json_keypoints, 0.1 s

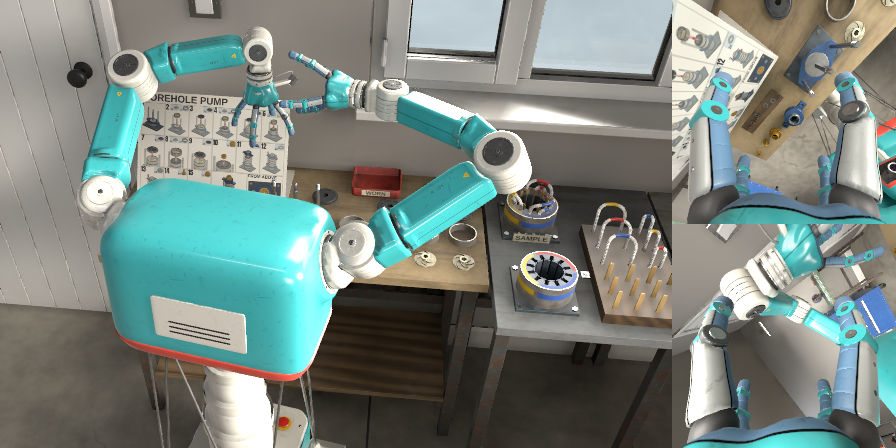R 371 -53 487, 10 99 -3, -98 9 -16, 126, tips 0 -73 123, 72 0 123, 0 72 123, -72 0 123. L 457 67 305, 0 0 -100, 0 -100 0, 126, tips 0 73 123, 73 0 123, 0 -73 123, -73 0 123. Camera -933 -469 1247, 74 18 -65, 25 -97 2
{"right": {"points": [358.7, -171.9, 490.1, 442.4, -59.4, 498.8, 298.8, -45.7, 475.4], "thumb": [0.0, -72.6, 123.2], "index": [72.4, 0.0, 123.3], "middle": [0.0, 72.4, 123.3], "ring": [-72.4, 0.0, 123.3]}, "left": {"points": [456.7, 66.5, 424.6, 456.6, -6.5, 304.6, 456.5, 139.6, 304.6], "thumb": [0.0, 72.7, 123.1], "index": [72.8, 0.0, 123.1], "middle": [0.0, -72.8, 123.1], "ring": [-72.8, 0.0, 123.1]}}

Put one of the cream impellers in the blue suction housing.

{"right": {"points": [351.1, -168.9, 477.3, 403.9, -39.4, 491.3, 273.3, -62.0, 429.8], "middle": [0.0, 72.3, 123.3], "ring": [-72.3, 0.0, 123.3]}, "left": {"points": [456.7, 66.4, 424.8, 456.5, -6.7, 304.8, 456.5, 139.4, 304.8]}}
